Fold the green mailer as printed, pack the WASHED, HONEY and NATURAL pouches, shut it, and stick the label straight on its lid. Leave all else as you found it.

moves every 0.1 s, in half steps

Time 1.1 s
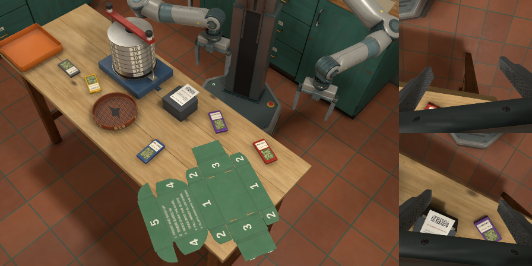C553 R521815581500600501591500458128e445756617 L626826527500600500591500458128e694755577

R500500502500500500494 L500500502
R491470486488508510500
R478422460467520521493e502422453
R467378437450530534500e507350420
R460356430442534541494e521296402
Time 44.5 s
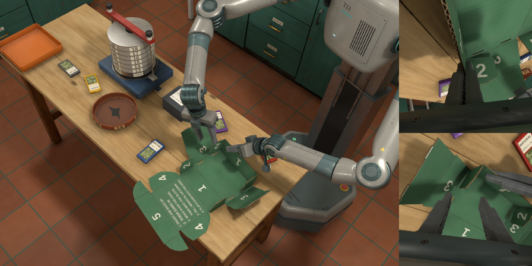C553 R515822486525597495589476461052e516731568 L537842490445571544422475443002e643768418

R445498459471412520500 L490514490525498460500
R448508458482410527522 L490516490523498462500
R447518454489410530500 L495516493516498473500
R449530454491412531519 L499516496
R454558455489416524500e530530439
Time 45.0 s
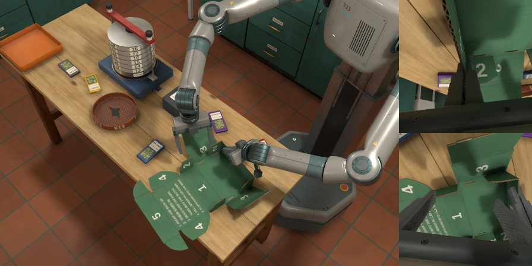C553 R504823478513599492597489522111e519732559 L535841489461573556419501442002e635763420

R461586461488426516500e539550441
R475604476492450508500e544566448
R488602489495476505461e538562457
R497572497e525544477
R500538500
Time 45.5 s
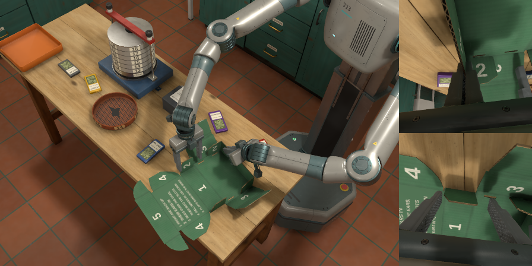C553 R497842471507599490580500559078e526743549 L535841489461573556419502441002e635763420

hold
R507508506
R514492511
R523476517
R532466523
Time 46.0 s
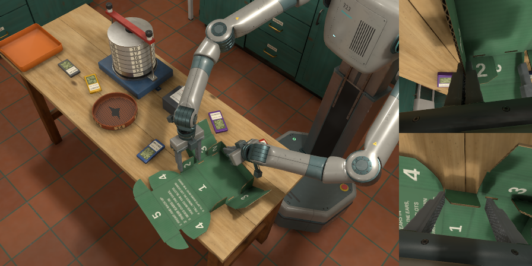C553 R498842472506599489580502559077e525742552 L535841489461573556419502441002e635763420

R537466528
R543472530
R548480535503500497497
R552488536
R551494538503500495497
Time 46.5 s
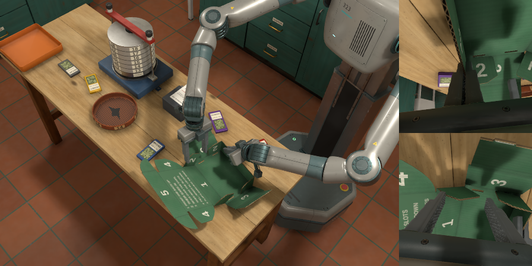C553 R505834477505599488580503560076e519737562 L535841489461573556419502442002e635763420

R551502540e488492534
R551508540503502495497e490494528
R551518540
R547524537
R535524528505500495500
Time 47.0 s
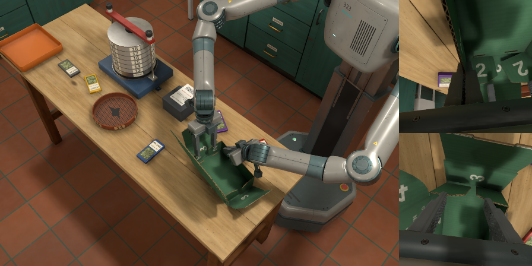C553 R514834483505599488581503559071e516735570 L535841489461573556419502442002e635763420

L500516498497498497522
hold
L500516498
hold
L505494497
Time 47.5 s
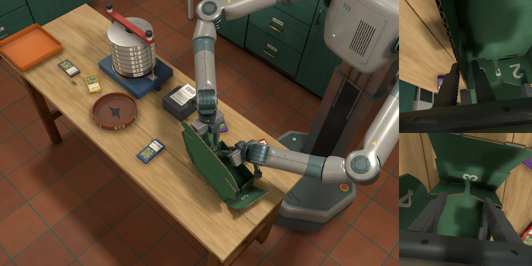C553 R516834485506599489580502560070e516735571 L535843488462574555419502441024e634763421

L517468477
L533438452500498498500e536454446
L546418430501492494503e550438431
L552414421503486488507e554430430
L553420415505474479500
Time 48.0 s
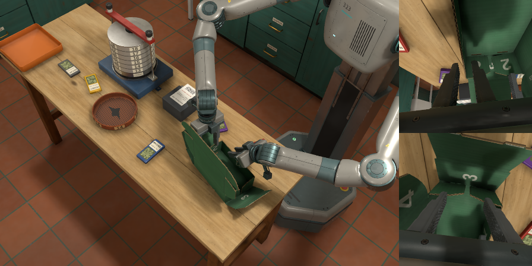C553 R516834485506599490580501560070e516735570 L542831478461575553422504438024e642754410

L554428411507462469513
L555436406507450460500
L557442400507444457507
L556450393510442455500e548432459
L555458389511442457504
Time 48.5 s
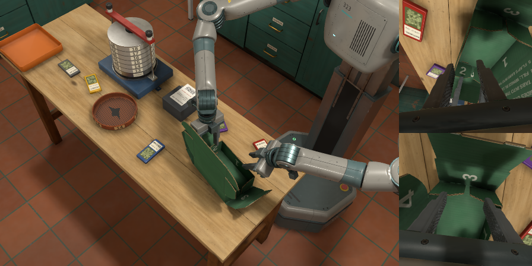C553 R516834485506599490580501560070e516735570 L554816457466583544453526416043e654739399

L551470386510444461500
L548482384512446464500
L544496381514444466500
L542510380517442469500e544486487
L541530386521440470500e543496491
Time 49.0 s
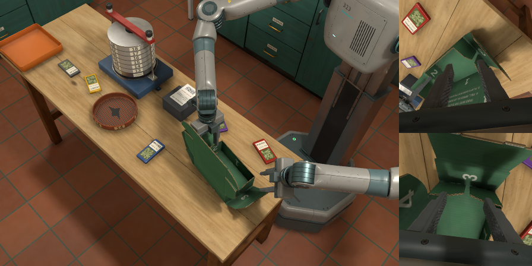C553 R516834485506599490580501560070e516735570 L565812432471587540501542409047e665732394

L540546390526438473494
L537560395530436474500
L531562404530438476500
L520546435520456484500
L511524468
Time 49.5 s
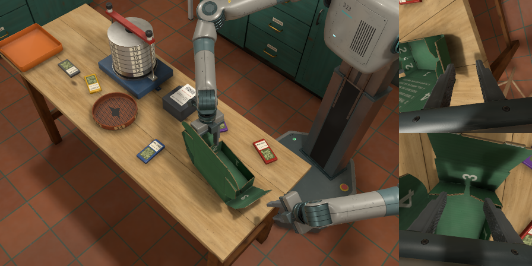C553 R516834485506599490580501560070e516735570 L572823410468584544547554431041e672737394

hold
L500502500500498500500
hold
hold
L483536521
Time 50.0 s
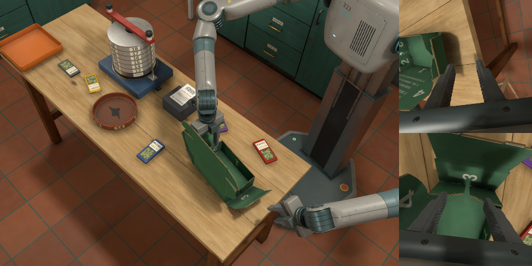C553 R516834485506599490580501559070e516735570 L573824409468584544550555433041e672737394

L467570538498502500500
L456598554498504500500e434554531
L450594559500504500500e435552535
L443552576505502505500e443536528
L435504592511500506500e454522523
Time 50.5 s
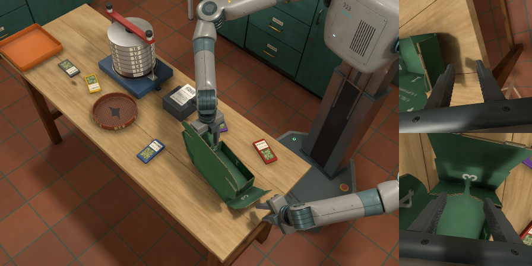C553 R516834485506599490580501560070e516735570 L564840420468583545548555432041e661747400

L434466594
L440458587503500503497
L448466577
L453478567500500502496
L461492555500500500500
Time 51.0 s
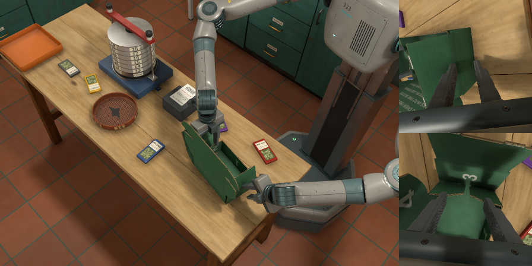C553 R516834485506599490580501560070e516735570 L551833437466581548547559434033e652746402

L470502545497500497500
L479512532488500491500e452482514
L483520529479500485506e437468517
R505514503 L487526524468502479500e419456523
L492532517461502471500e404452534
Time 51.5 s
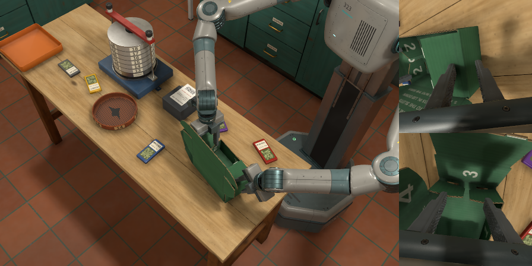C553 R516834485506599490580501559071e516735570 L547835444472588539551548429039e642741405

L498536508456502468500
L502534500456500468500
L503524497466500478500
hold
hold
